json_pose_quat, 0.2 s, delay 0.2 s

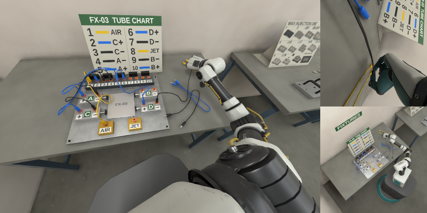R 592 -553 36, 52 -60 -61, 75 66 0, 2, tips 17 34 106, 18 57 108, 7 43 63, -10 41 57, -21 40 52. Base. Head -27 48. Camera 142 -41 486, 46 -30 -84, -45 -89 7
{"arm": {"position": [0.592, -0.553, 0.036], "rotation": [0.399, 0.369, 0.819, -0.183], "gripper": 0.002, "thumb": [0.017, 0.034, 0.106], "index": [0.018, 0.057, 0.108], "middle": [0.007, 0.043, 0.063], "ring": [-0.010, 0.041, 0.057], "little": [-0.021, 0.040, 0.052]}, "base": [0.000, 0.000, 0.000], "head": [-0.469, 0.838]}

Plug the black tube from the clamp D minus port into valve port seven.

{"arm": {"position": [0.583, -0.564, 0.121], "rotation": [0.396, 0.384, 0.812, -0.191], "gripper": 0.000, "thumb": [0.018, 0.042, 0.102], "index": [0.019, 0.050, 0.104], "middle": [0.007, 0.045, 0.063], "ring": [-0.010, 0.042, 0.056], "little": [-0.021, 0.041, 0.051]}}
